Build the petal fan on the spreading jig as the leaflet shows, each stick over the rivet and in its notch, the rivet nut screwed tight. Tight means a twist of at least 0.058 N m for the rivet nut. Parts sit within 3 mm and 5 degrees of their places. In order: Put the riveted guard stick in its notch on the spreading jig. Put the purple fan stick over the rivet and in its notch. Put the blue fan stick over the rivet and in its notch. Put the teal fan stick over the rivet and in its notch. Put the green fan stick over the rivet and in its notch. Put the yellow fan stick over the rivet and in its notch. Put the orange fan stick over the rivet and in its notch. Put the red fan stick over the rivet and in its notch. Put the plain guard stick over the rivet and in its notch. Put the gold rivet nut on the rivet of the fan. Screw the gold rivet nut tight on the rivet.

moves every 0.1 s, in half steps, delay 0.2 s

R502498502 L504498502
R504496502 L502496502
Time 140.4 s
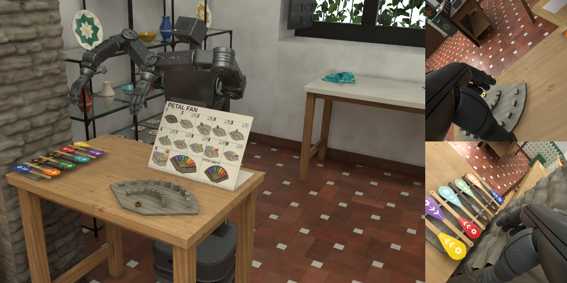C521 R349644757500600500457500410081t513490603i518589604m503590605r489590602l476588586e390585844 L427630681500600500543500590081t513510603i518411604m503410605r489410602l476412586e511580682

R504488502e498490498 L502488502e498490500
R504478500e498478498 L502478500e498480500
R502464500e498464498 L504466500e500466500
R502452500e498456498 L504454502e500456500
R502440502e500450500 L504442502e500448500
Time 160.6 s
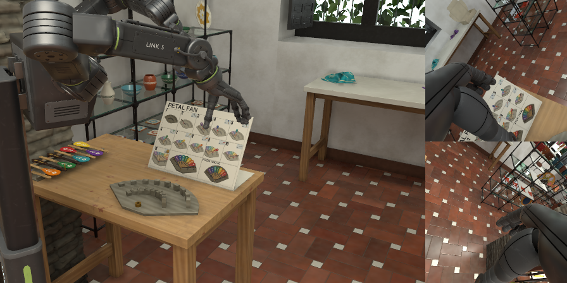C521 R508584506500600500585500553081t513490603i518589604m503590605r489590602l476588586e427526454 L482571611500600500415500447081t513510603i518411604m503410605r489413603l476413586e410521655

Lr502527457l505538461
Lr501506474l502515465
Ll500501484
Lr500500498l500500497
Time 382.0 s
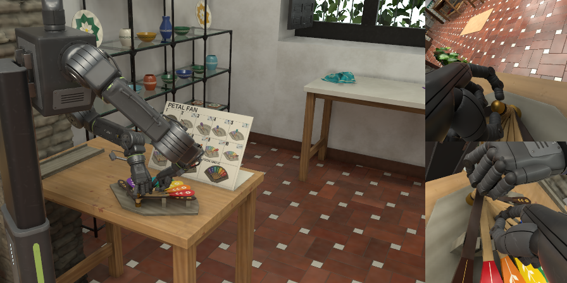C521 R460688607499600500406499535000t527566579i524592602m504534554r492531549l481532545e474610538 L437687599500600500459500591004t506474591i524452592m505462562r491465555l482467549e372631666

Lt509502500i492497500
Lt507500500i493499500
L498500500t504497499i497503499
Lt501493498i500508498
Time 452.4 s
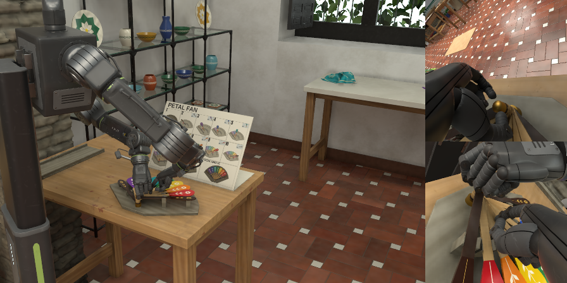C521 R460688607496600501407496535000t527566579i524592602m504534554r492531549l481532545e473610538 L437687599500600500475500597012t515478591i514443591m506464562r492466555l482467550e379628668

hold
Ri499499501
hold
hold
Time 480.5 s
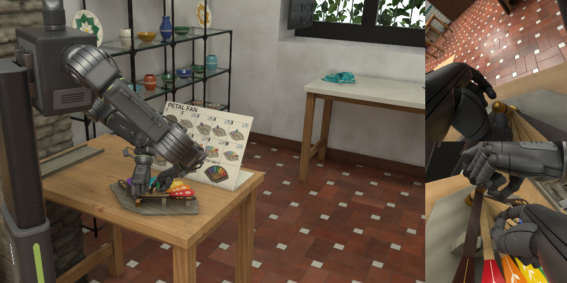C521 R460688607494600501407494535000t527566579i524592602m504534554r492531549l481532545e473611538 L437687598500600499509501600013t514479591i514443592m506463561r491465553l482467549e387625667

Lr500501501
hold
hold
Lr500500501
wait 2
R498490500i500500501 L498488500t499503500i499497500
R498478500 L496476500
R500458500 L498456504i500498500
R504438498i500500499 L496438508t500501500
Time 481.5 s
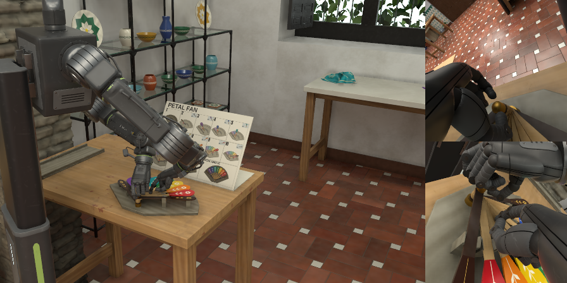C521 R460688607494600501407494535000t527566579i524592602m504534554r492531549l481532545e473611538 L437686598500600499509501600013t514479591i514442592m506463562r492466556l482467550e387625667

R514418495i500500499 L499418518
R523406491 L500406528
R533402488 L502400538e509462552
R539406486 L501404546e516448561
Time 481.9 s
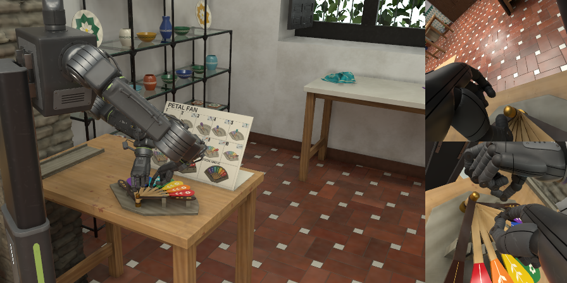C521 R461680607494600502407494535000t527566579i524592602m504534554r492531549l481532545e475607535 L437678599500600499509501600016t514481591i514440592m506463562r492466556l482467550e387623671

R537424486 L501422542e515450555
R529446488 L500444534
R518468493 L499470522
hold
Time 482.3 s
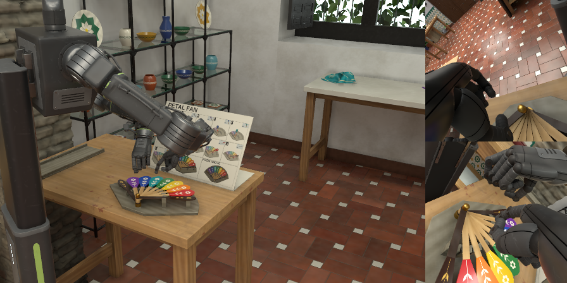C521 R467665605495600502407494535000t527566579i524592602m504534554r492531549l481532545e478600530 L438663606501600499509501600016t514481591i514440592m506463562r492466556l482467550e389617680

hold
L496498502
hold
hold
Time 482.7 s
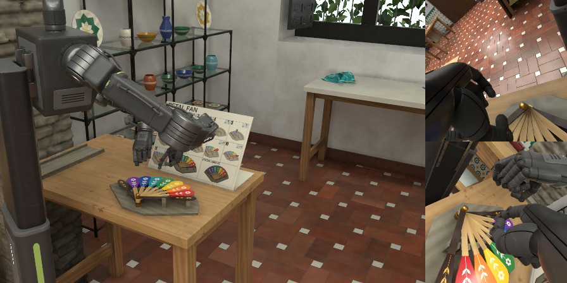C521 R469661604494600501407494535000t527566579i524592602m504534554r492531549l481532545e479598529 L438659608500600499509501600016t514481591i514440592m506463562r492466556l482467550e389614682

hold
hold
hold
hold
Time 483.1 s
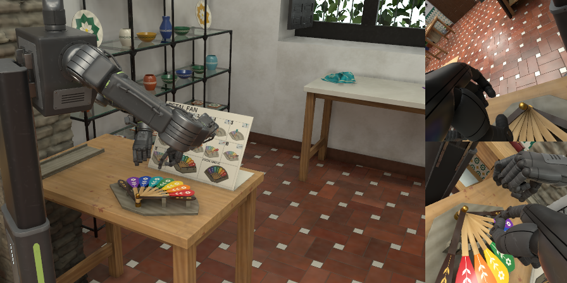C521 R469661604494600501407494535000t527566579i524592602m504534554r492531549l481532545e479598529 L438659609500600499509501600016t514481591i514440592m506463562r492466556l482467550e389614683

hold
hold
hold
hold
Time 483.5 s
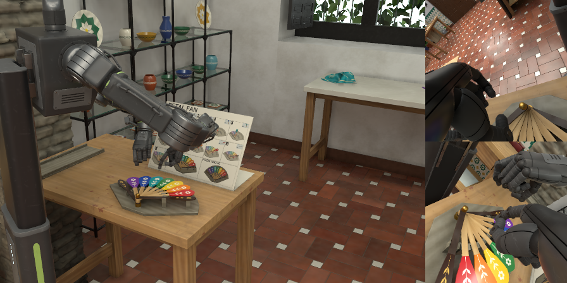C521 R469661604494600501407494535000t527566579i524592602m504534554r492531549l481532545e479598529 L438659609500600499509501600016t514481591i514440592m506463562r492466556l482467550e389614683

done
